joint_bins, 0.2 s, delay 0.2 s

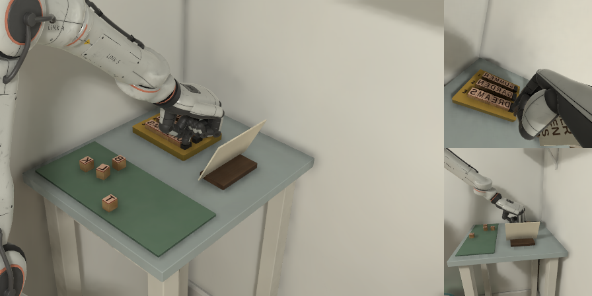R joints -6 13 116 -58 16 73, 684 46 43, 14 9 -99, 94 -34 10, 0, tips 30 62 114, 25 63 175, 9 62 106, -14 57 94, -32 55 85. Torso joints 387. Camera -270 -539 769, 74 38 -55, 49 -87 6

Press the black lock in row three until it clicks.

128 127 127 133 129 122 0 128 128 128 128 128 128 128 128 128 128 128 128 128 128 128 128
